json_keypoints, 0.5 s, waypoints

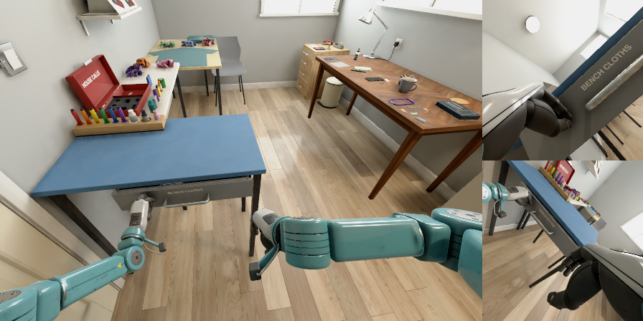R 377 -101 893, 0 -1 -100, 98 18 0, 44, tips 14 17 124, 21 76 125, 4 77 125. L 636 259 774, 82 0 -57, -57 0 -82, 0, tips 14 -41 123, 22 -51 125, 4 -50 124. Base. Head -8 42. Camera 143 -12 1391, 73 -10 -67, -14 -99 0
{"right": {"points": [376.4, -99.7, 1013.4, 344.9, -106.5, 893.4, 408.3, -94.9, 893.4], "thumb": [14.5, 17.2, 124.1], "index": [21.3, 76.3, 125.1], "middle": [4.3, 76.9, 125.5]}, "left": {"points": [537.1, 259.6, 842.6, 629.8, 259.2, 765.7, 641.2, 259.2, 782.1], "thumb": [14.4, -41.4, 123.4], "index": [21.6, -50.9, 125.2], "middle": [4.1, -50.0, 124.1]}, "base": [0.0, 0.0, 0.000], "head": [-0.140, 0.735]}

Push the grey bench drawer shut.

{"right": {"points": [377.7, -100.1, 1013.3, 345.4, -106.5, 893.5, 408.7, -95.5, 893.1], "thumb": [14.6, 17.0, 124.2], "index": [21.3, 76.4, 125.0], "middle": [4.4, 76.9, 125.4]}, "left": {"points": [547.2, 259.1, 843.3, 639.3, 259.2, 765.8, 650.9, 259.2, 782.1], "thumb": [15.3, -44.0, 122.3], "index": [21.2, -48.0, 124.4], "middle": [4.0, -50.8, 124.4]}, "base": [0.8, 0.0, 0.000], "head": [-0.143, 0.734]}
